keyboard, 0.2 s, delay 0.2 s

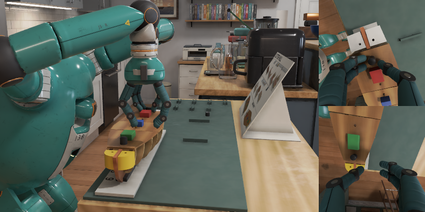R -33 217 781, 1 100 0, 100 -1 1, 35, tips 0 -27 146, 12 25 146, -12 26 146. L -39 261 1098, 0 100 0, 87 0 -49, 24, tips 0 22 145, 12 -21 146, -12 -19 146. Base. Camera 384, 0 23 97, 100 0 0

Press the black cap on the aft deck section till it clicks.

L> a6 r8 w5
